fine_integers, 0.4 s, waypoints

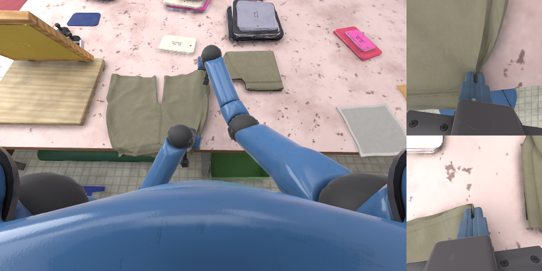R 762 -13 69, 58 8 -81, 8 -100 -4, 3. L 363 45 29, 30 -12 -95, -27 -96 3, 4. Base. Head 0 66. Camera 90 0 714, 41 0 -91, 0 -100 0
76194,-1339,6890,-29323,-915,-9352,332,36314,4454,2920,29988,-4112,4801,405,0,0,0,12,11519

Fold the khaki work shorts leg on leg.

75565,1267,12504,-28861,-1096,-9985,528,36100,4701,5017,29294,-2718,5519,391,0,7,-4,11,11518
